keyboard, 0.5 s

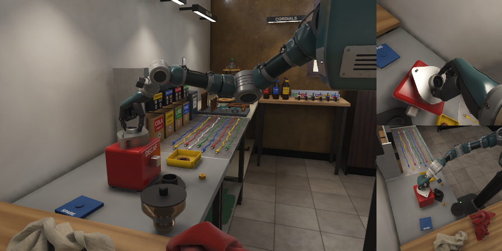R -201 242 931, 0 100 -1, -95 0 31, 25, tips 16 19 124, 16 73 125, 6 45 63, -10 43 56, -22 42 51. Base. Camera 1167, 0 25 97, 100 1 0

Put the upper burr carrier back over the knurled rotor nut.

> r7 z3 thumb 0 -18 3 index -1 19 4
